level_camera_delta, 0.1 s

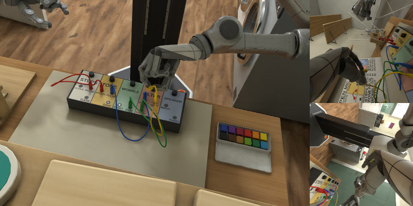R -235 495 685, 84 35 -41, 44 -1 90, 39, tips 13 13 128, 16 89 130, 6 47 80, -11 44 72. L 39 521 464, -38 67 -63, 90 43 -8, 0, tips 18 -40 122, 21 -60 124, 7 -49 68, -11 -46 60. Base. Camera 1466, 7 78 62, 100 -10 0

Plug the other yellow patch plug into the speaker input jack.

R500500500500500500500 L517501513488512495501t502486494i501511494m500500500r500501500
